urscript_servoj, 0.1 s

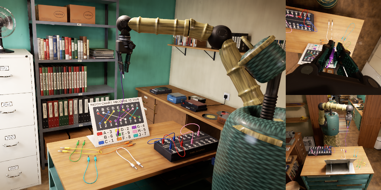R joints 147 5 43 66 -25 -91 61, 774 31 1374, -1 0 -100, 42 91 0, 12. Torso joints 599. Camera -149 907 1575, 64 -72 -26, -74 -67 5
servoj([2.5606, 0.0792, 0.7475, 1.1517, -0.4323, -1.5897, 1.0659])
rq_move(227)
set_torso([0.599])

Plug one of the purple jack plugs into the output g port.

rq_move(255)
